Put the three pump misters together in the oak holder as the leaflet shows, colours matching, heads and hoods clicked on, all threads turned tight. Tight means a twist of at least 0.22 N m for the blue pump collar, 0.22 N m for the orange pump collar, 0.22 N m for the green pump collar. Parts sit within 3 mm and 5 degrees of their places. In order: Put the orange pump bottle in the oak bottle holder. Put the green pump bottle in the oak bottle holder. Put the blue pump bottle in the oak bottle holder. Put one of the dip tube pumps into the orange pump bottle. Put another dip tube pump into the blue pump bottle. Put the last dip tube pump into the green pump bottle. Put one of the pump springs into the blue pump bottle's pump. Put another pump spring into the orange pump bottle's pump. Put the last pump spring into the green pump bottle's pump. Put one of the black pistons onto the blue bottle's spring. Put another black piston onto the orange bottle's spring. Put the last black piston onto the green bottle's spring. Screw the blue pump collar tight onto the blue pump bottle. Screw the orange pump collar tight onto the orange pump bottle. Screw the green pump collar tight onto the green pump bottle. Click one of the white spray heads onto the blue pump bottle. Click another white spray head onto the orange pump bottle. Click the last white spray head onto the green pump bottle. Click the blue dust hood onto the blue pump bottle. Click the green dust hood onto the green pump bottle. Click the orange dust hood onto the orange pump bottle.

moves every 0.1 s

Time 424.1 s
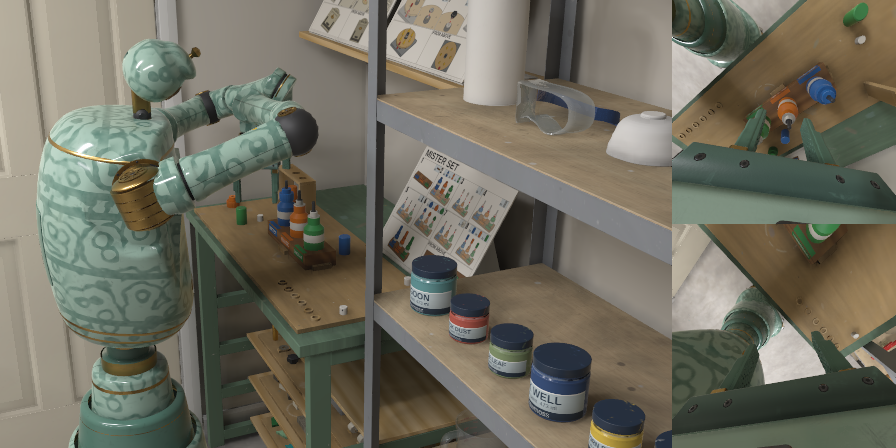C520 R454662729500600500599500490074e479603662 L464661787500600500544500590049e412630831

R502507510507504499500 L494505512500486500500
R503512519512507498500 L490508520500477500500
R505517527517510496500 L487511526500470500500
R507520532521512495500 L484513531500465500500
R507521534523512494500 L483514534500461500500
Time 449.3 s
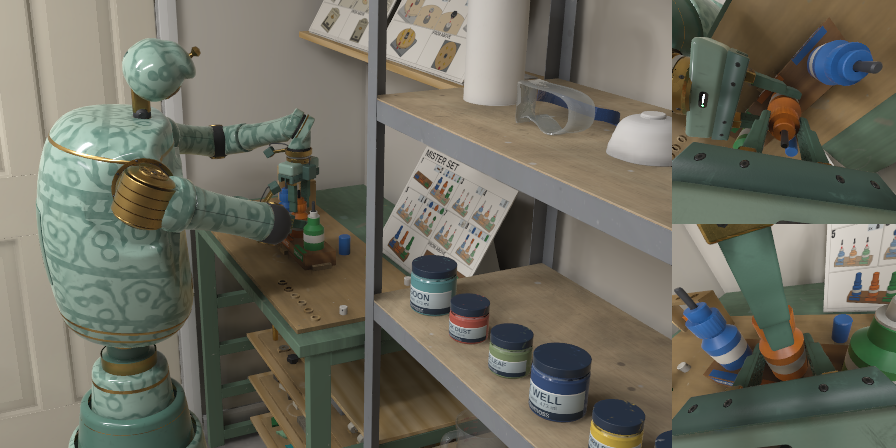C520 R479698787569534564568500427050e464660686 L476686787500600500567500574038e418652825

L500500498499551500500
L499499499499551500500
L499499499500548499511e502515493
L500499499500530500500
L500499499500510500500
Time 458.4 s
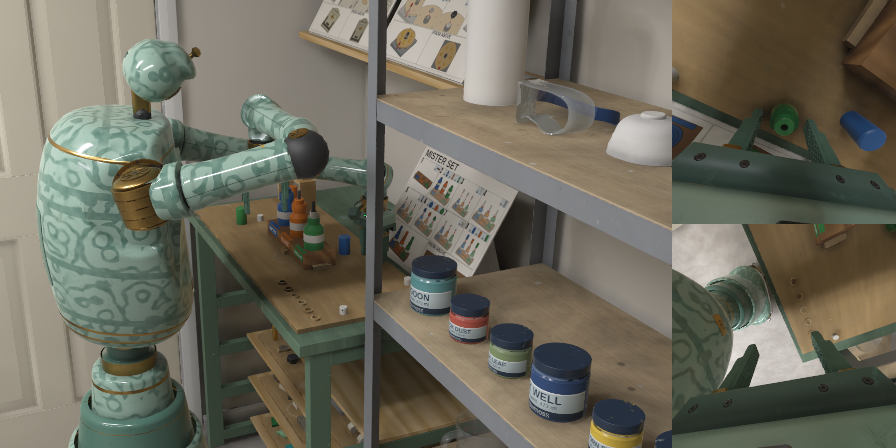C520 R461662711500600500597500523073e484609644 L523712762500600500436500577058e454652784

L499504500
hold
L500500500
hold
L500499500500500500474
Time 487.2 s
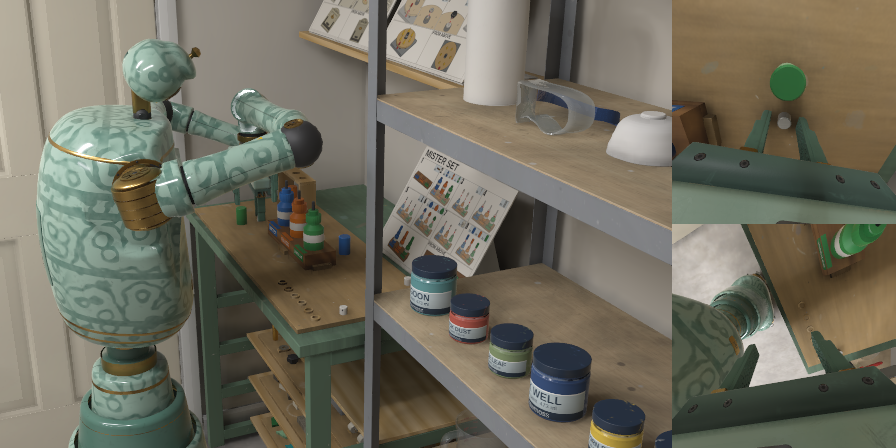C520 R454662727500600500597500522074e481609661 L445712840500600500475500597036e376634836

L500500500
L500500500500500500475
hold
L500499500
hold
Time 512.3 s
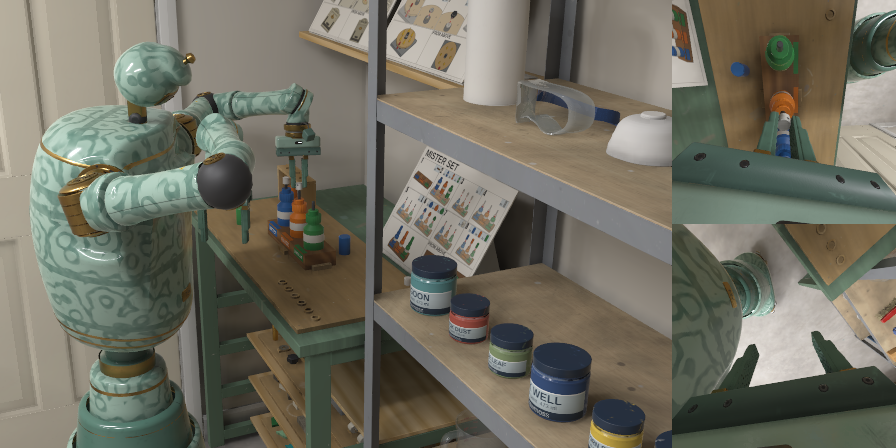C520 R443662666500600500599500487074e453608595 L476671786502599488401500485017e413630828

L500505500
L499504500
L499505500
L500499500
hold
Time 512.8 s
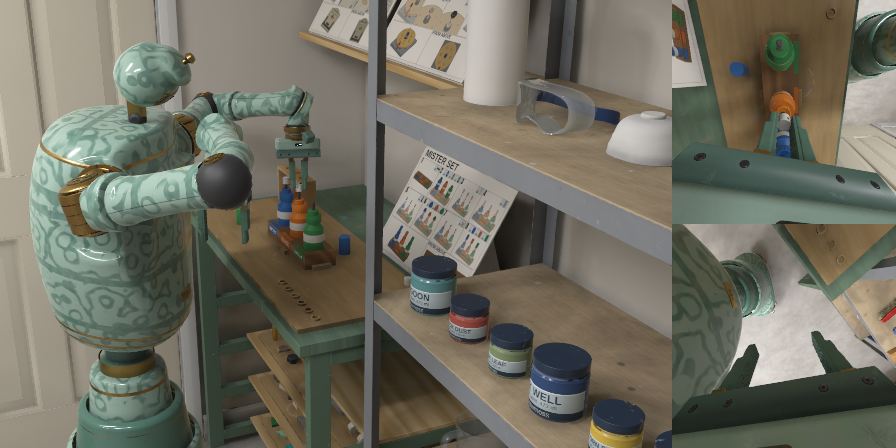C520 R443662666500600500599500487074e453608595 L476672786502599488401500485017e412630828

hold
hold
hold
hold
L500497500
L499495500
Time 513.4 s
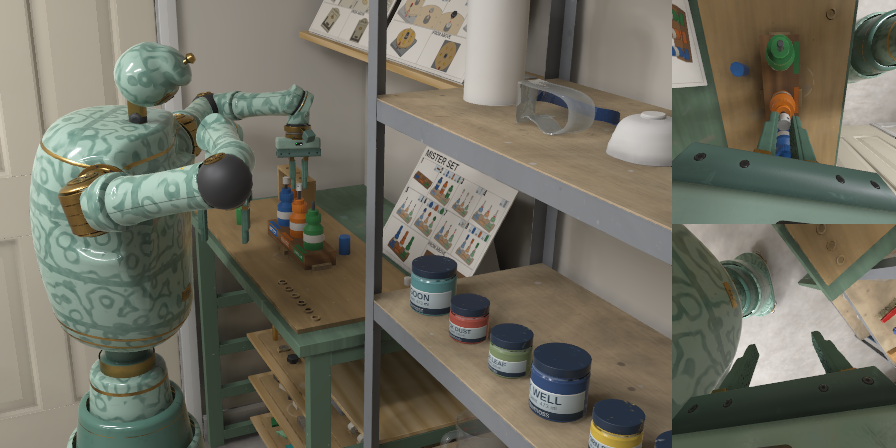C520 R443662666500600500599500487074e453608595 L476672786502599488401500485017e413630828

L499494500
L500495500
L500497500
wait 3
L500500500
L500501501501499500500
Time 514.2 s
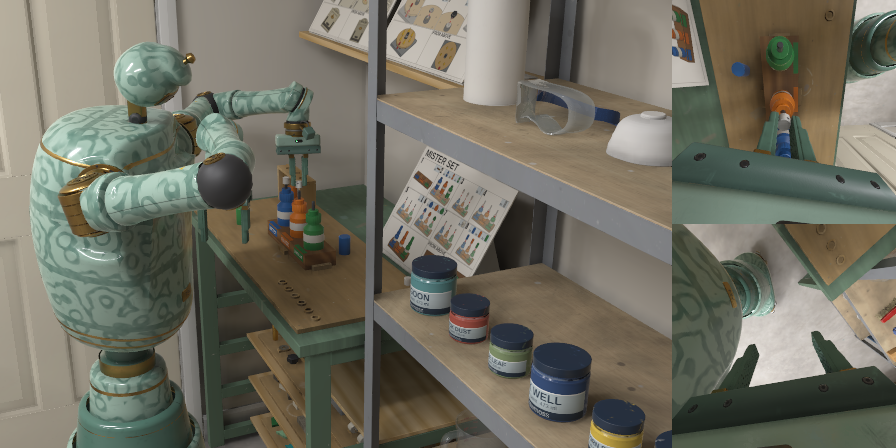C520 R443662666500600500599500487074e453608595 L476670786502599488401500485017e413630828

L500503500
L499504500500500500500
L499505500
L499505500
L500505500
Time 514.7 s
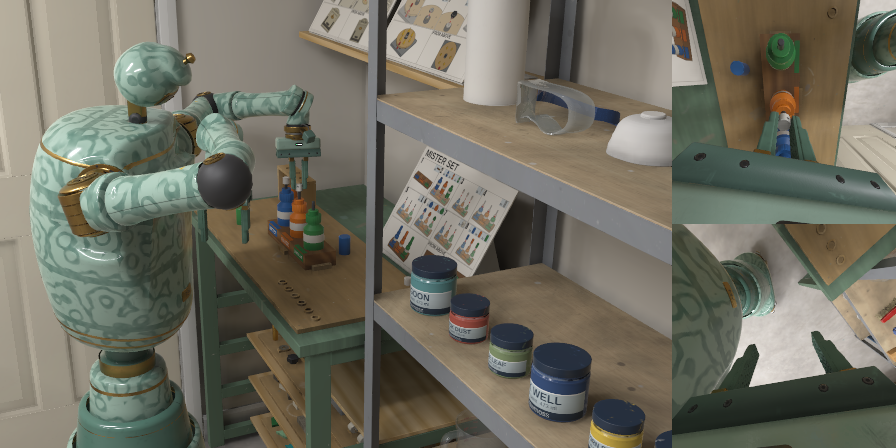C520 R443662666500600500599500487074e453608595 L476672786502599488401500484017e412630828

L500506500
L499499500
hold
L500499500
hold
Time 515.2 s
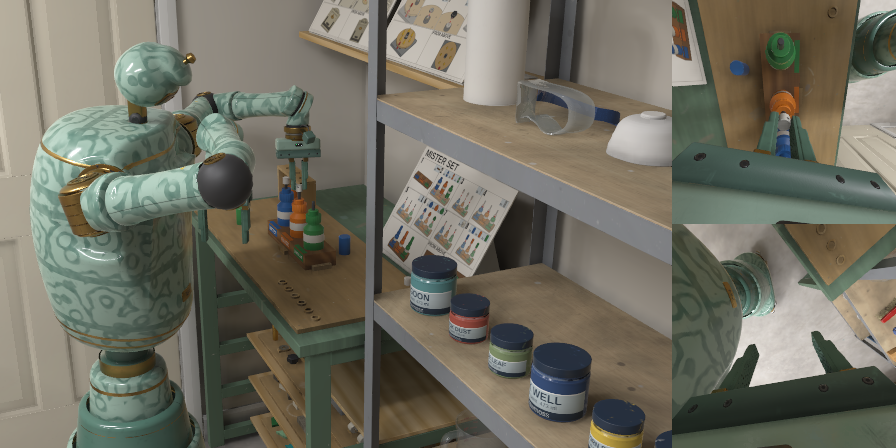C520 R443662666500600500599500487074e453608595 L476672786502599488401500484017e412630828

hold
hold
L500497500
L500494500
L500493500
L500494500
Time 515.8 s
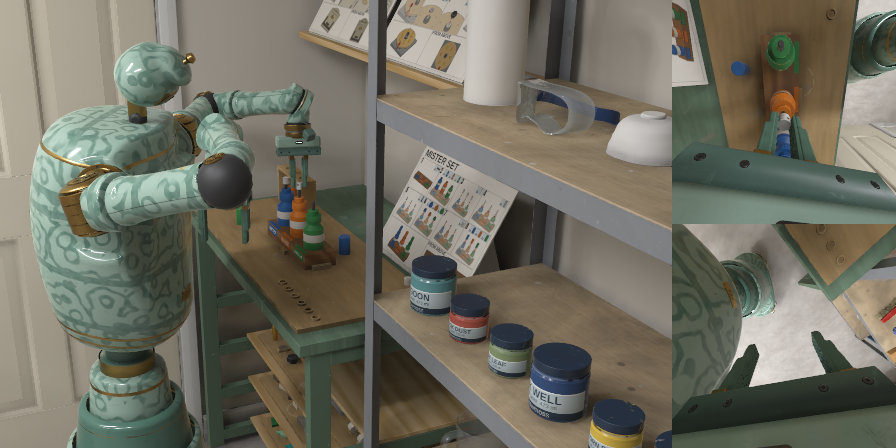C520 R443662666500600500599500487074e453608595 L476671786502599488401500484017e413630828

hold
L499499500
L499499500
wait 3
L500502500
L500503500
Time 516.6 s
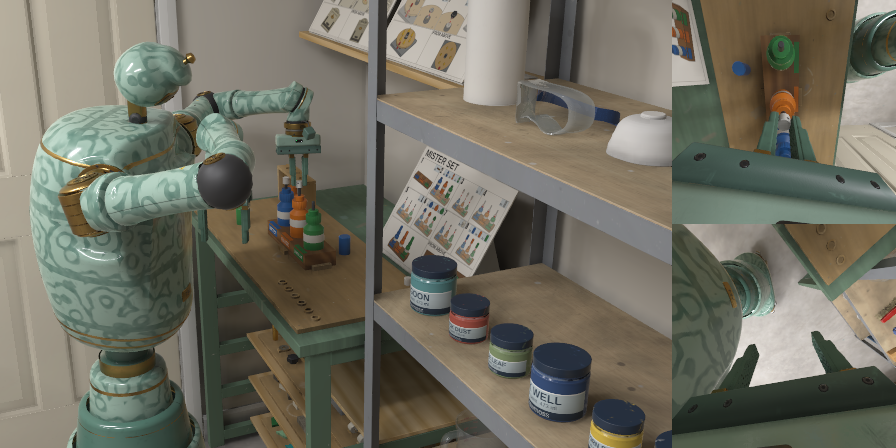C520 R443662666500600500599500487074e453608595 L476670786502599488401500484017e413630828

L499503500
L499503500
L499503500
L500503500
L500501499503500501500
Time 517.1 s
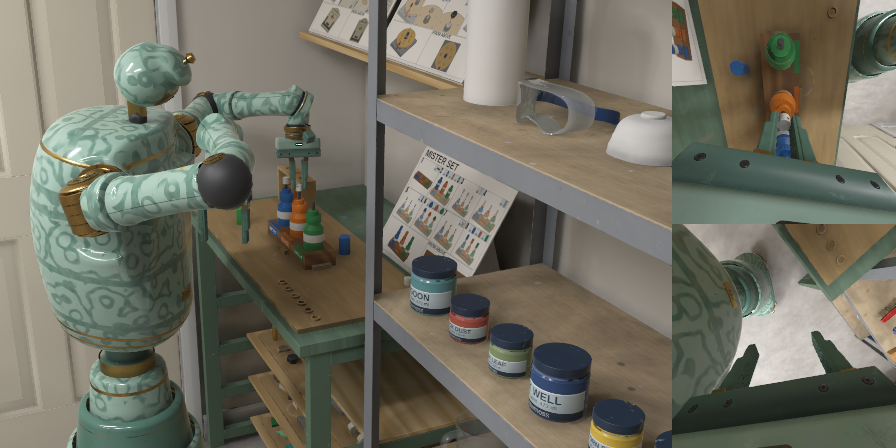C520 R443662666500600500599500487074e453608595 L476672786502599488401500484017e412630828

L500500499506500501500
L500500500508500501500
L500500500508500501500
L499501500
L499502500
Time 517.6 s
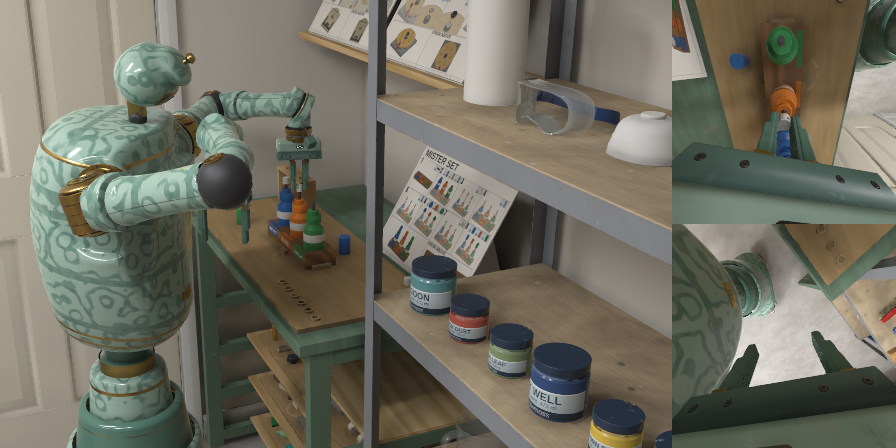C520 R443662666500600500599500487074e453608595 L476672786500600500401500484017e417629827

L499504500
L500506500
L500500500
hold
hold
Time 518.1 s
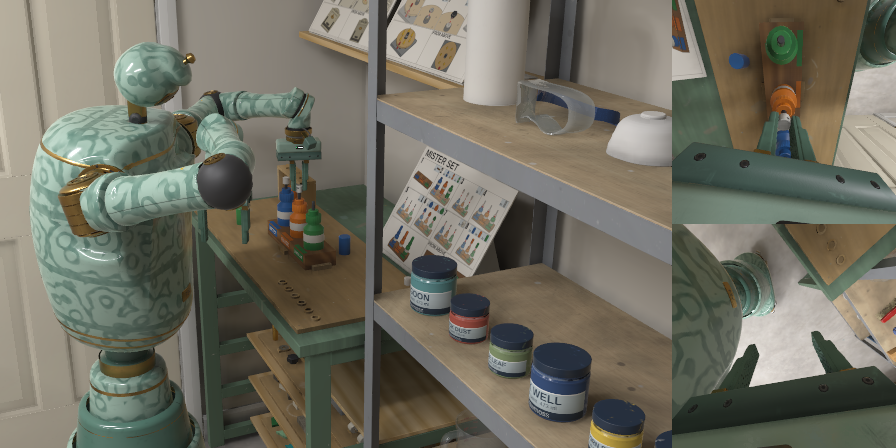C520 R443662666500600500599500487074e453608595 L476673786500600500401500484017e417629827

hold
hold
hold
hold
L500501500
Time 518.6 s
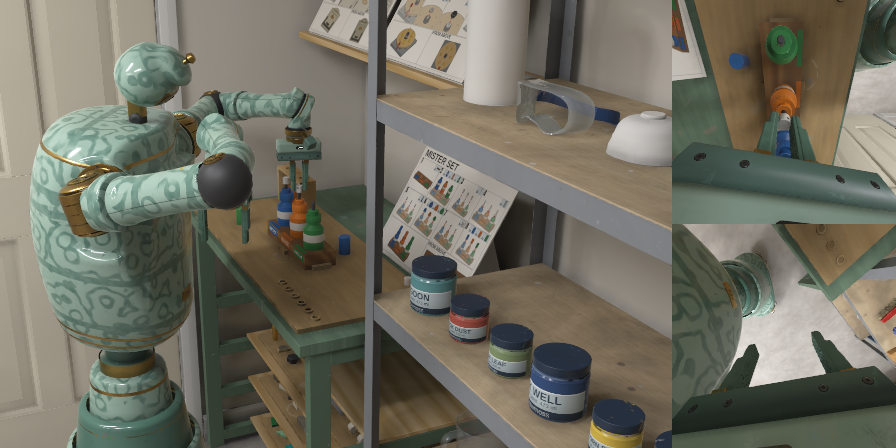C520 R443662666500600500599500487074e453608595 L476673786500600500401500484017e417629827

L500503500
L499505500
L499507500
L499508500
L500509500
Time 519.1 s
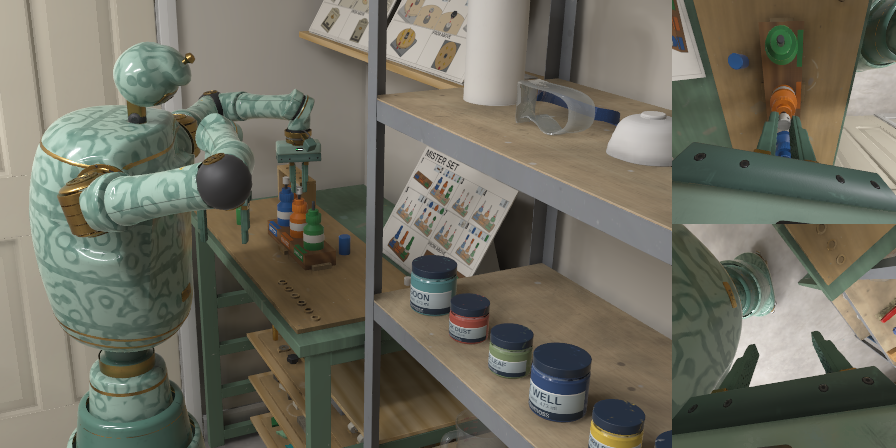C520 R443662666500600500599500487074e453608595 L476674786501600500401501484017e417629827

L500508500
L499510500
L499510501
L501501501500500500500
L500500501500500501500
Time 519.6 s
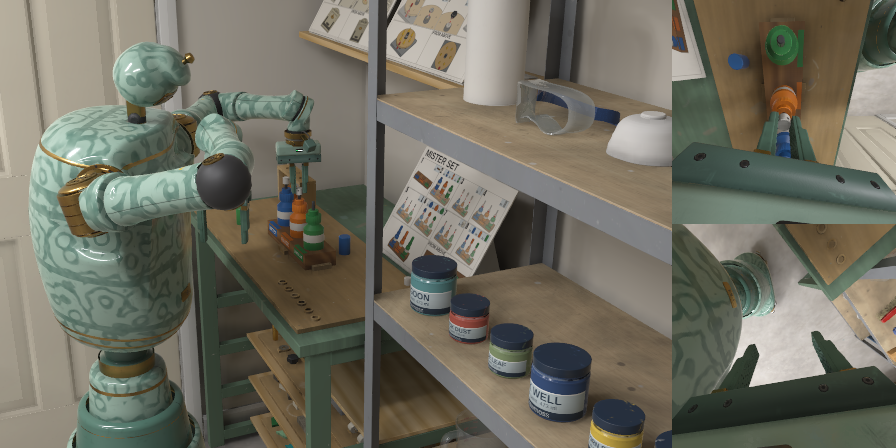C520 R443662666500600500599500487074e453608595 L476674786501600500401501484017e417629827

hold
hold
hold
hold
L500501500500500501513
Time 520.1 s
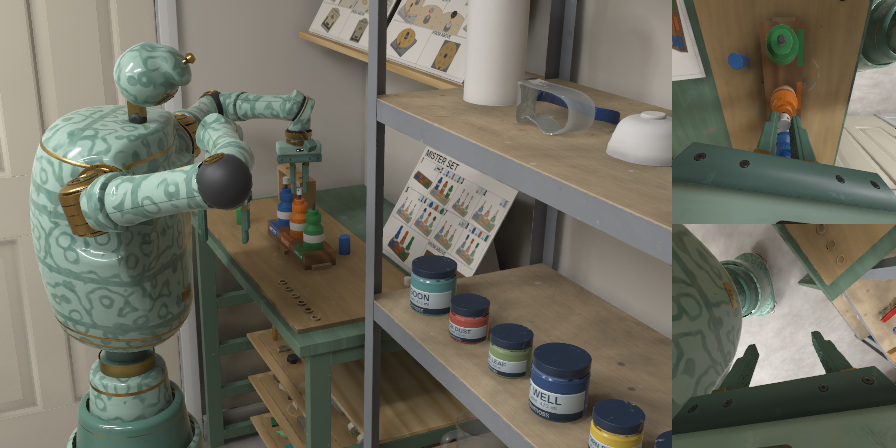C520 R443662666500600500599500487074e453608595 L476674786500600500401500484017e417629827

L499501500
hold
hold
hold
hold
L500492500
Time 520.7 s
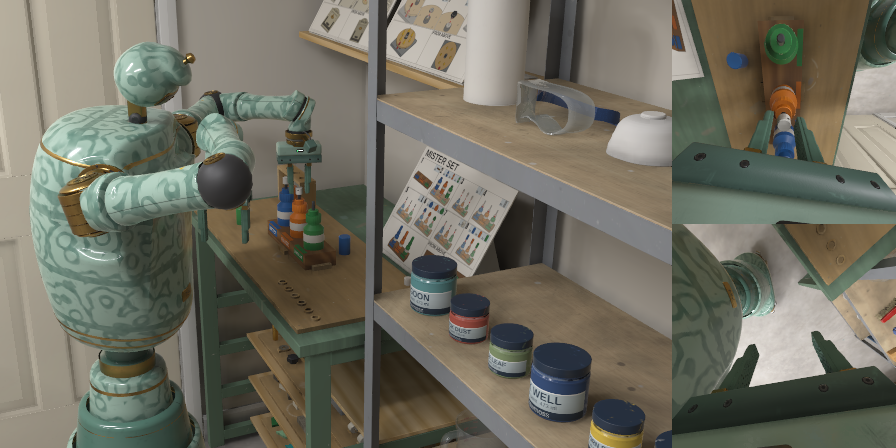C520 R443662666500600500599500487074e453608595 L476675786500600500401500484030e417629827

L501483499
L506473494
L514469487500499500506
L525486478501497500500
L534508470501496500500
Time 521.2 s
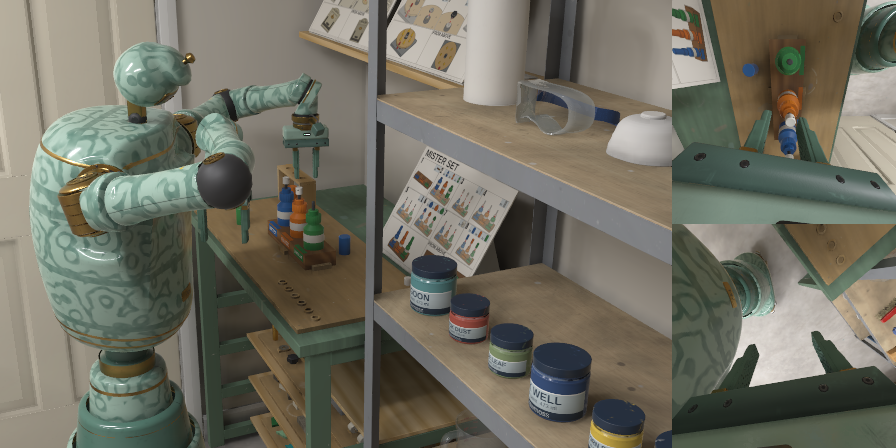C520 R443662666500600500599500487074e453608595 L482664781500600500402500482036e428628825

L537520467500496500500
L537524468500496500500
L536525468500496499500
L536525468500496499500
L536525468500496499500e536506473
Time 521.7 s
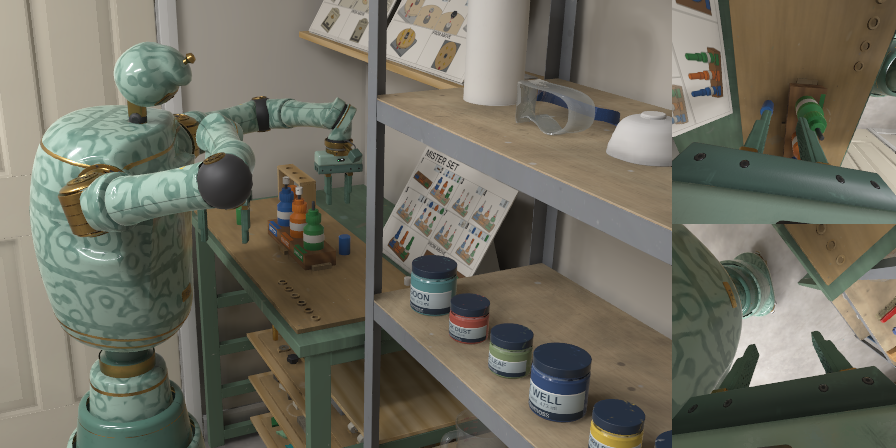C520 R443662666500600500599500487074e453608595 L503676763499600500403499474036e452631813

L536525467500496499500e534508470
L537525468500496498500
L537526468500496498500
L536525468500496499500
L537524468500496499500
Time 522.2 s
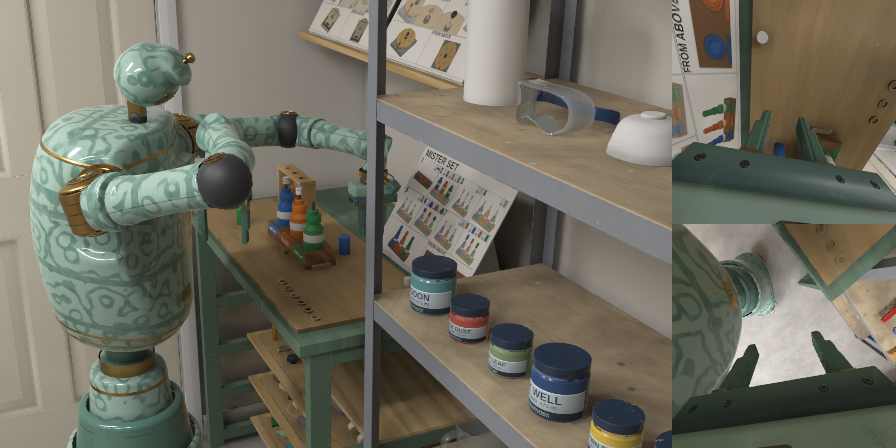C520 R443662666500600500599500487074e453607595 L523690745498600501406499467036e470637793

L537525468500496498500
L535525469500496498500
L529524474500496498500
L523522481
L514518489500499498500
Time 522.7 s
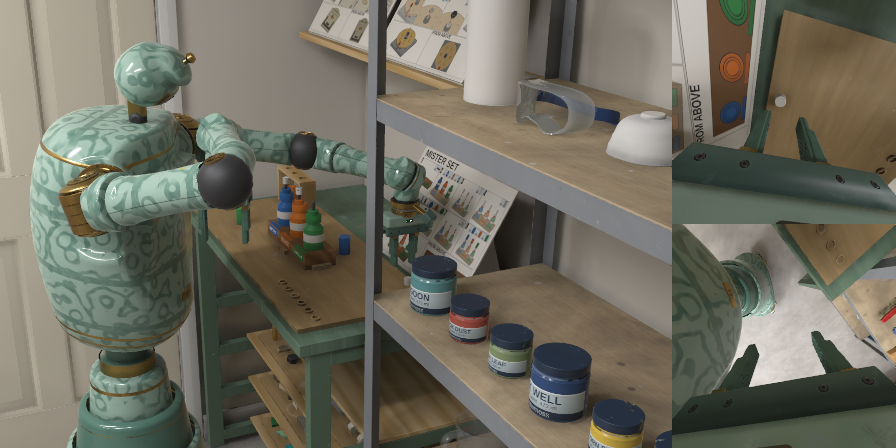C520 R443662666500600500599500487074e453607595 L540703730498600500408498460036e480644769

L507512495500499498500
L502507499
L500502500
hold
hold
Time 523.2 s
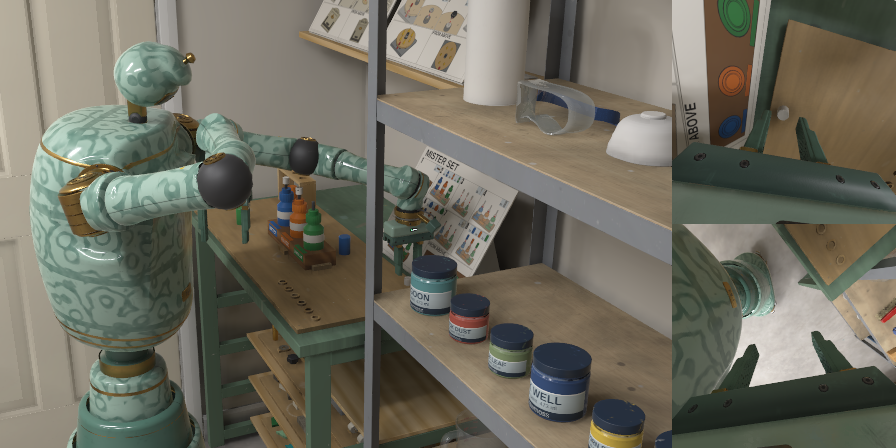C520 R443662666500600500599500487074e453608595 L542707729500600500409500460036e480645766

L500503500
L501507500
L501510500
L500511500
L499509500
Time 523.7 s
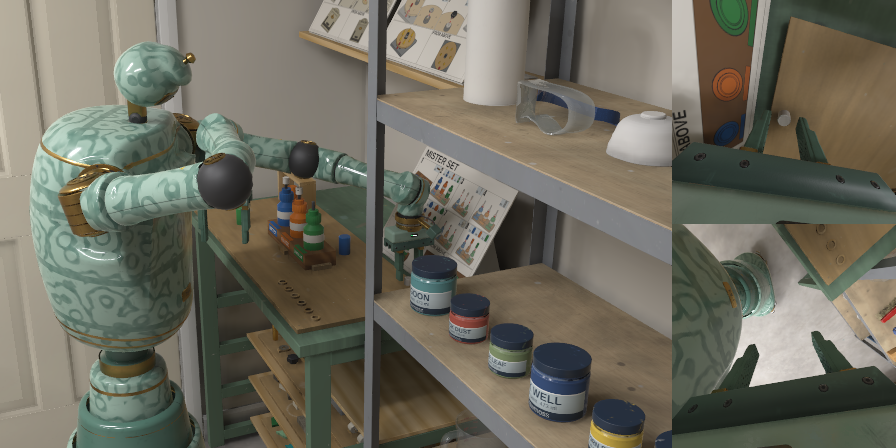C520 R443662666500600500599500487074e453608595 L542711729500600500409500460036e480647765

L500505500
L500502500
hold
hold
L500499500500500500475
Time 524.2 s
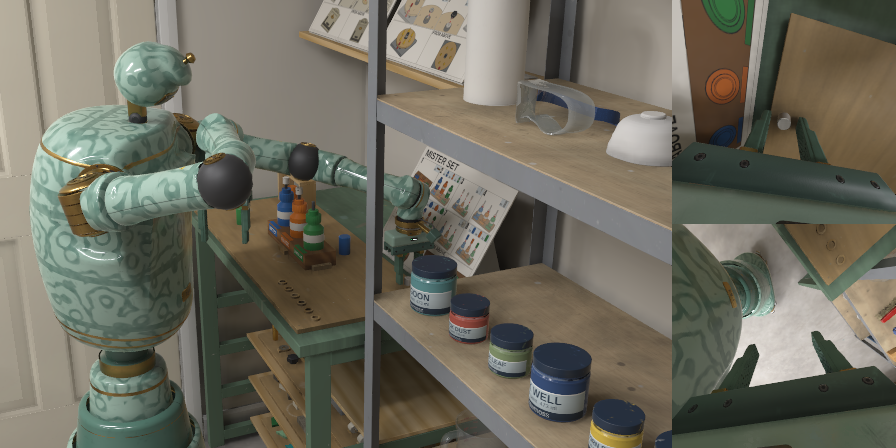C520 R443662666500600500599500487074e453608595 L542713729500600500409500460036e480648765

hold
hold
hold
hold
L499500500500500499493
hold
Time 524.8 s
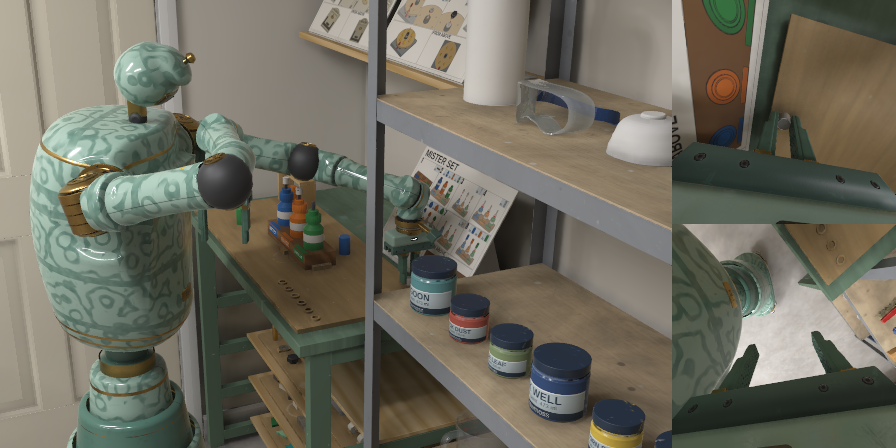C520 R443662666500600500599500487074e453608595 L542713729500600500409500460017e480648765

hold
hold
L499492501
L496484502500500501500
L486475508
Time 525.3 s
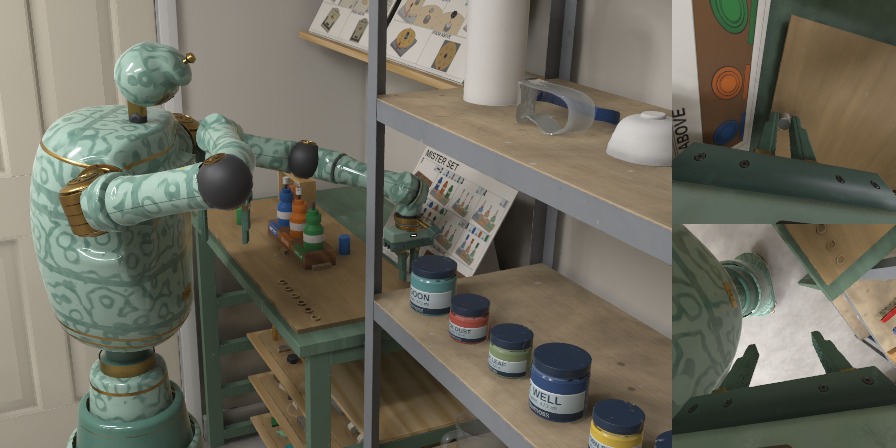C520 R443662666500600500599500487074e453608595 L542709729500600500409500460017e480647767

L475470515
L466470521499500501500
L461472524
L459473525
L459472525
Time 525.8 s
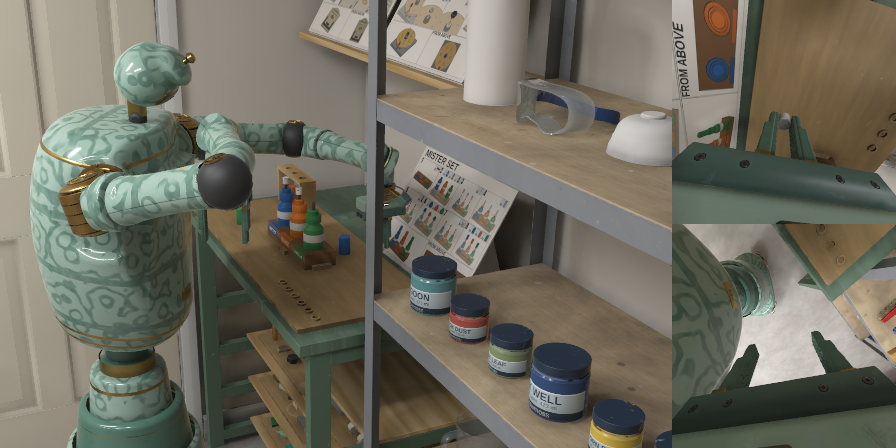C520 R443662666500600500599500487074e453608595 L524693740502600500409501460017e471639791

L460472525
L460472525500500502500
L460473524
L460473524
L460472524500500502500
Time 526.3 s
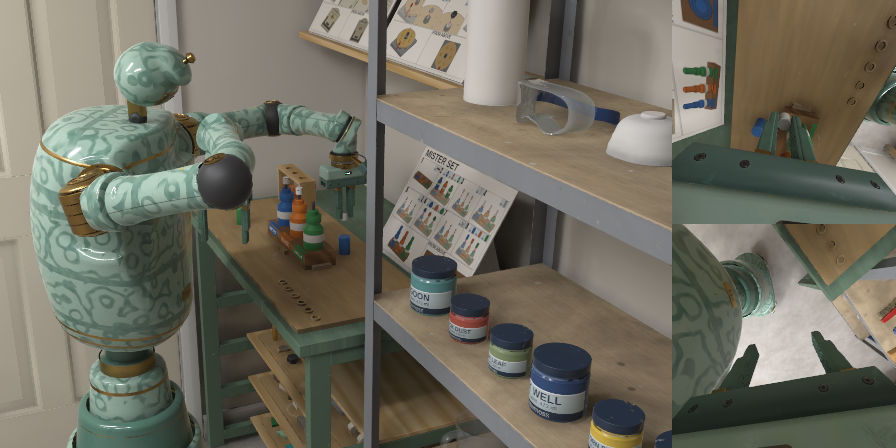C520 R443662666500600500599500487074e453608595 L503678754502600500409501460017e456631809

L461473524
L466479522
L472486518
L481495511
L489502506
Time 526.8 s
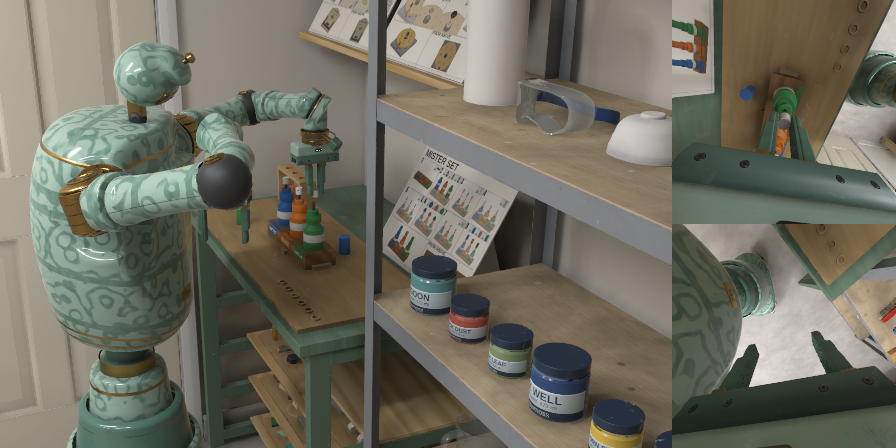C520 R443662666500600500599500487074e453608595 L486668764501600500408501460017e441627819

L495503503
hold
hold
L500500499
L501502499
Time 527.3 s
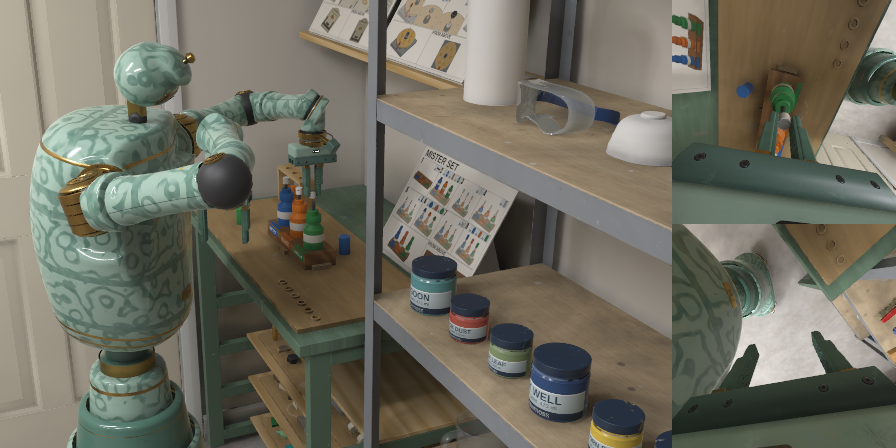C520 R443662666500600500599500487074e453608595 L485669765500600500408500460017e440627820

L502504499
L501504500
L500504500
L500504500
L499504500
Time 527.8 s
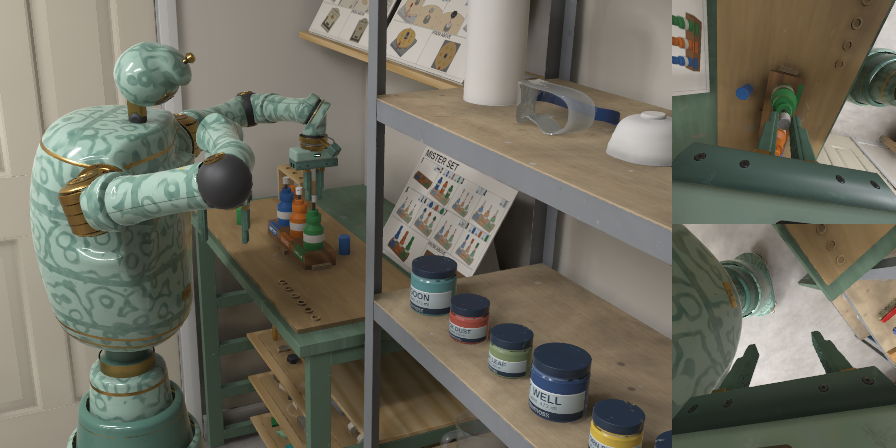C520 R443662666500600500599500487074e453608595 L486672764500600500408500460017e441628820

L499504500
L500505500
L500506500
L500499500
hold
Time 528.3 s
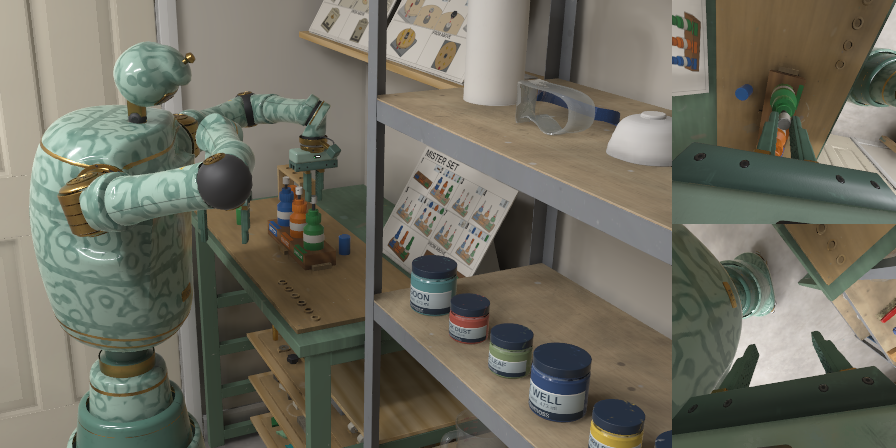C520 R443662666500600500599500487074e453608595 L486672764500600500408500460017e440628820

hold
hold
hold
hold
L499500500
L499502500
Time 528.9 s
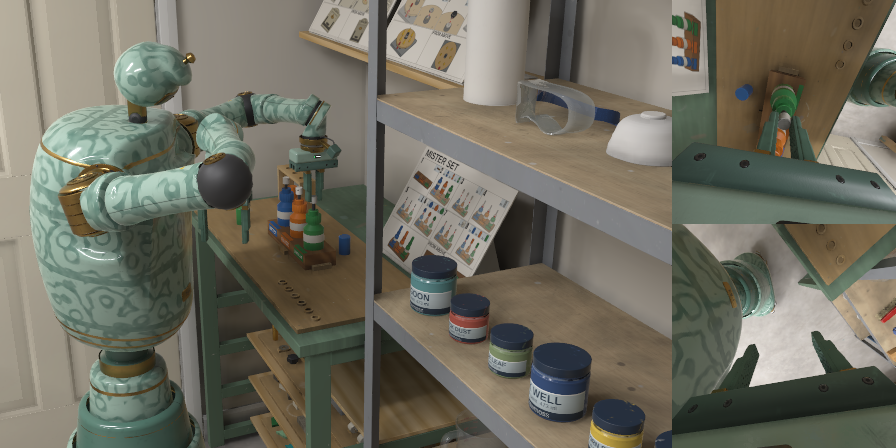C520 R443662666500600500599500487074e453608595 L486673764500600500408500460017e440628820

L500505500
L500506500
L499508500
L499510500
L500510501
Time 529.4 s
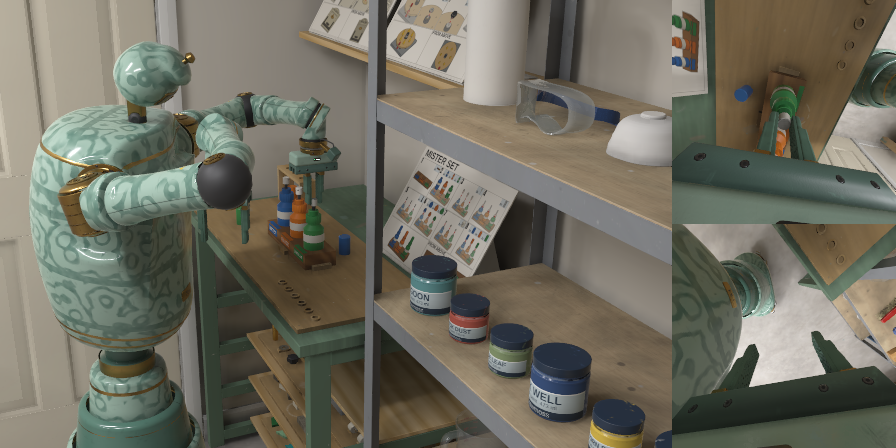C520 R443662666500600500599500487074e453608595 L486674764501600500409500460017e440629820

L500510501
L500512500
L501501501500500500500
L500499501500500501500
hold
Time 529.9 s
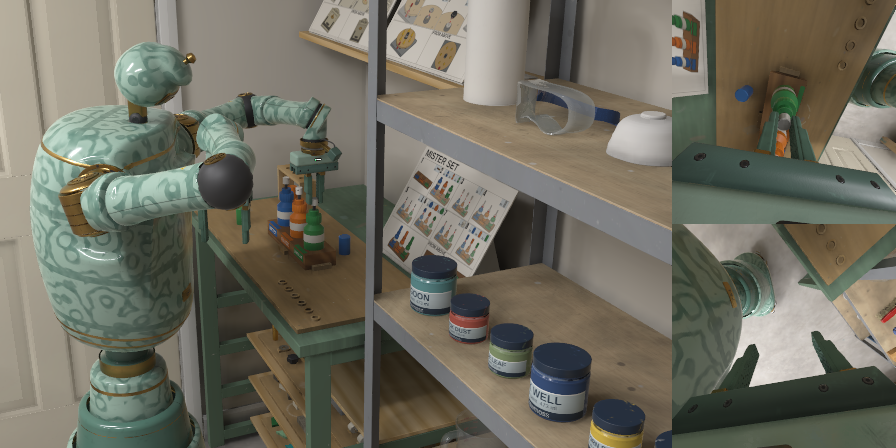C520 R443662666500600500599500487074e453608595 L486674765500600500409500459017e440629820

hold
hold
hold
L499500500500500500513
hold
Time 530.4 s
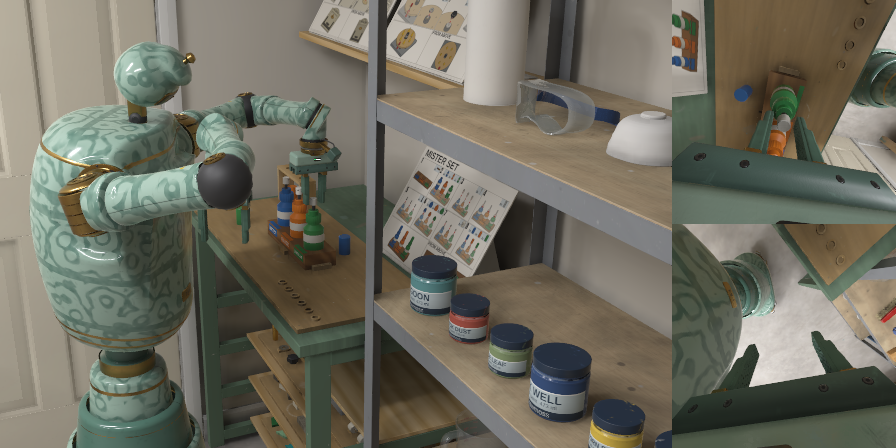C520 R443662666500600500599500487074e453608595 L486674764500600500409500460030e440629820

hold
hold
L500492500
L500482500
L500467501501500501500
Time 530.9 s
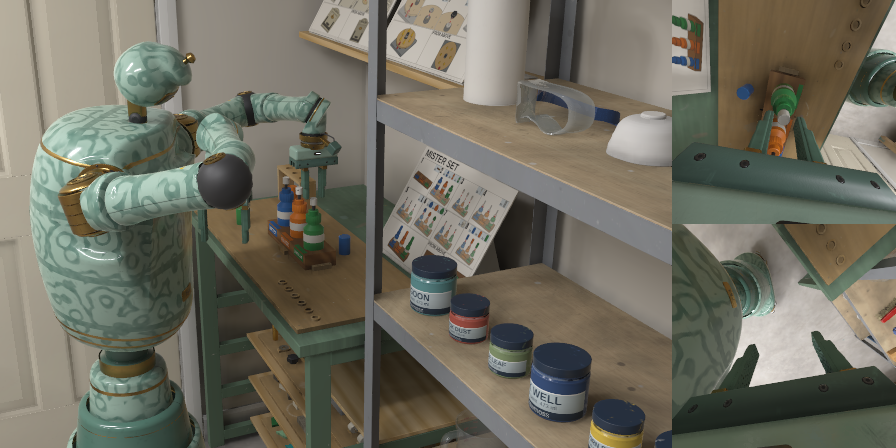C520 R443662666500600500599500487074e453608595 L486669765500600500409500459030e441628820

L502457502501500501518
L510462507
L518477513
L521508515
L519537515
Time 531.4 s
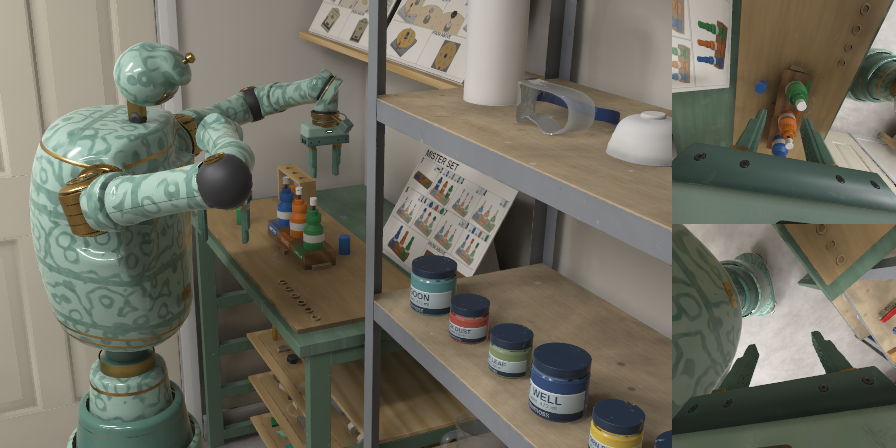C520 R443662666500600500599500487074e453608595 L494661770499600500409499460048e444624818

L518550514500500499500
L516552513
L516552512
L515551512
L512545510
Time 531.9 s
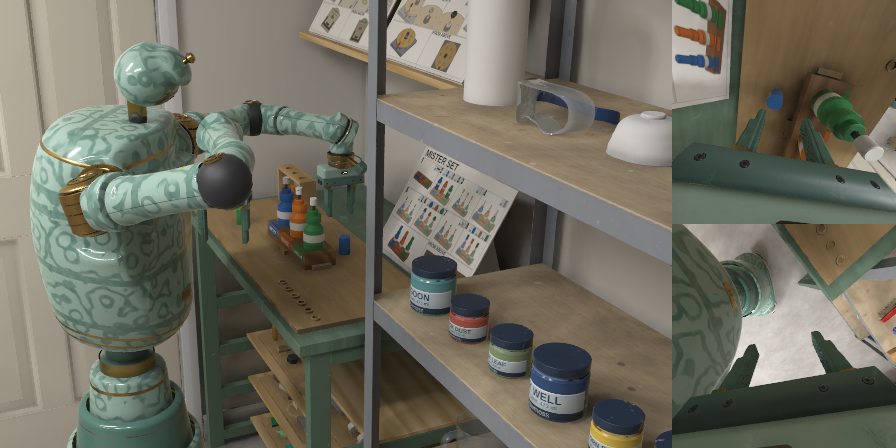C520 R443662666500600500599500487074e453608595 L502689777498600500409498459048e444634818

L509537507
L505526504
L502516502
L501508501
L500502500500500499500
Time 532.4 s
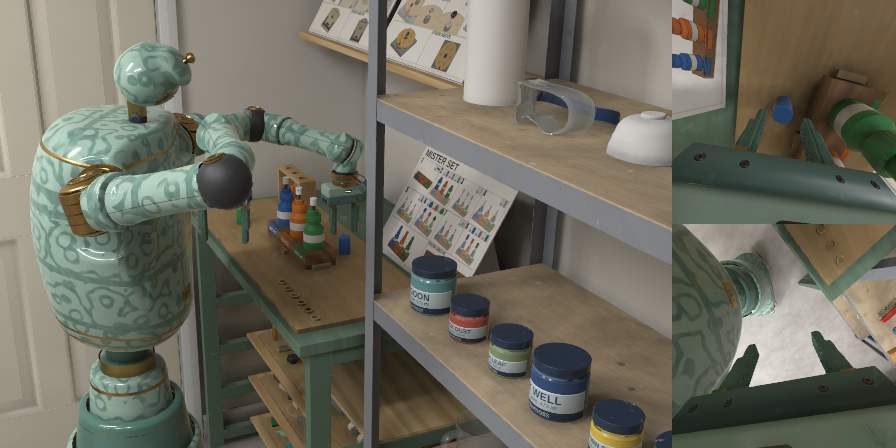C520 R443662666500600500599500487074e453608595 L505699779499600500409499459048e444638817

hold
hold
L500505500
L500511500
L500515500
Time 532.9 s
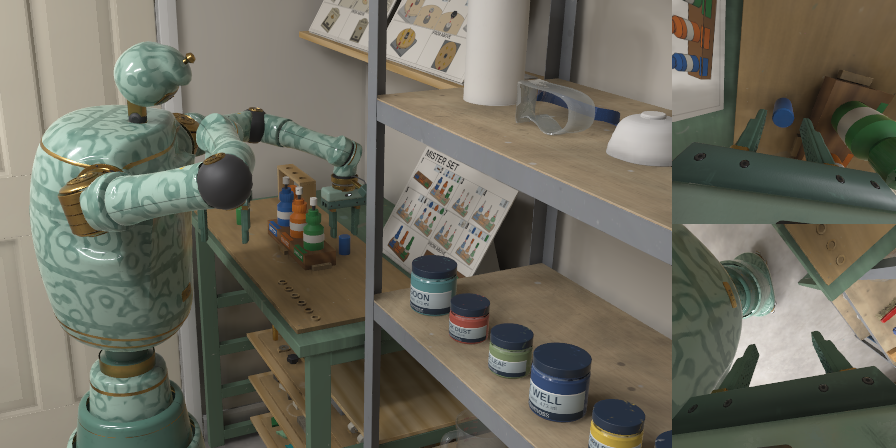C520 R443662666500600500599500487074e453608595 L505703779499600500409500459048e444639817

L501517500
L500514499
L500509500500500499500
L500503500
hold
hold
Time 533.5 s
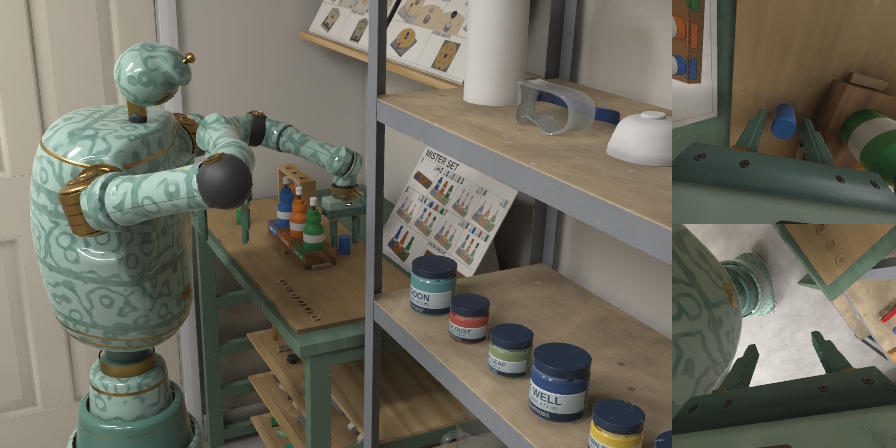C520 R443662666500600500599500487074e453608595 L505708779500600500409500459048e445641817

L499500500500500500475
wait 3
L500499500
L500499500500500500492
hold
hold
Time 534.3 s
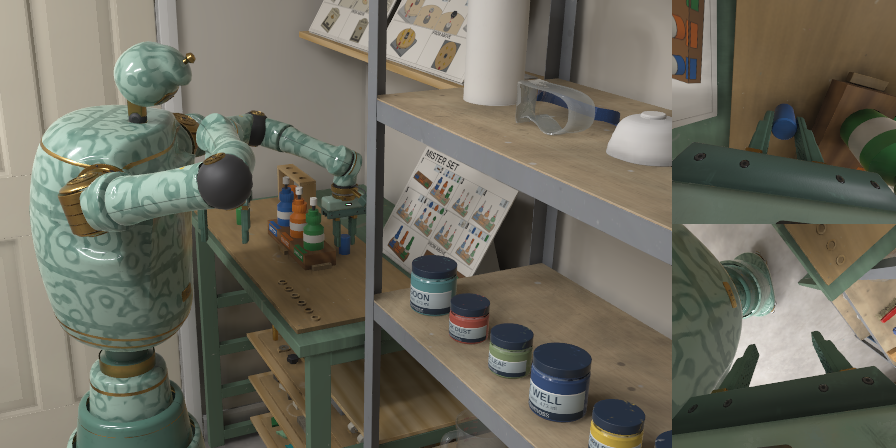C520 R443662666500600500599500487074e453608595 L505708779500600500409500459029e445641817

L500492500
L499482500
L496468502
L492457506
L486452511500500501500
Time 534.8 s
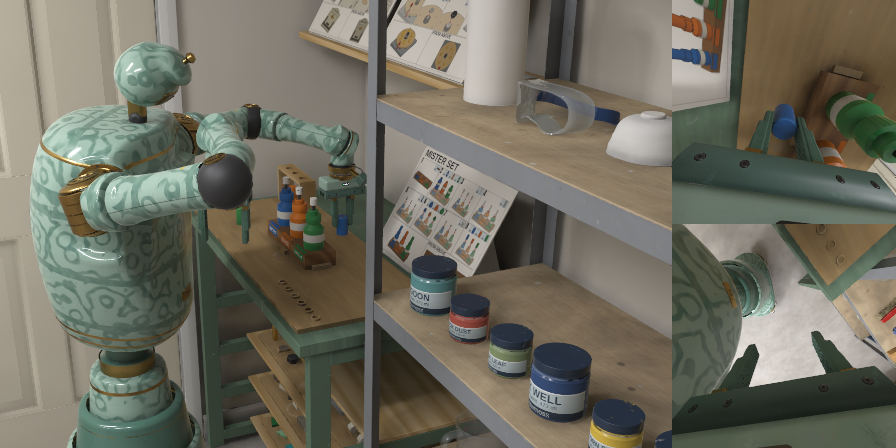C520 R443662666500600500599500487074e453608595 L503692780501600500409501459029e442636819

L479453516
L473458521
L468464524
L464469527
L462472529
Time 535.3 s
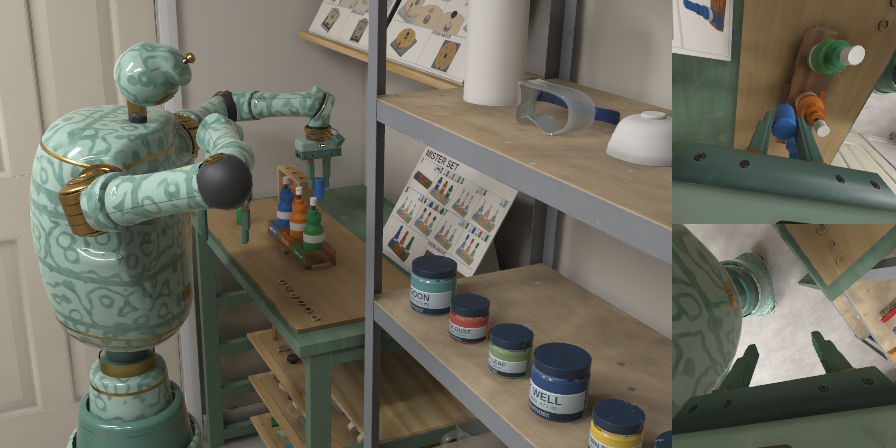C520 R443662666500600500599500487074e453608595 L486671793501600500409501459029e425629826

L462474530
L462476529e457497506
L466480526e462500503
L471487522
L481496515
